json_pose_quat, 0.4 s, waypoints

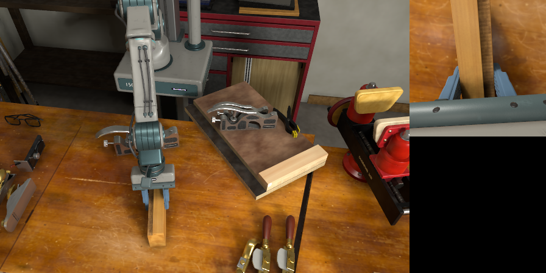R 703 181 43, 25 6 -97, 23 -97 0, 42. Camera 1214 401 876, -68 -11 -72, -16 99 -1
{"arm": {"position": [0.703, 0.181, 0.043], "rotation": [0.015, -0.984, -0.117, -0.131], "gripper": 0.042}}

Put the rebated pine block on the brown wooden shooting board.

{"arm": {"position": [0.690, 0.197, 0.088], "rotation": [0.019, -0.978, -0.159, -0.131], "gripper": 0.032}}
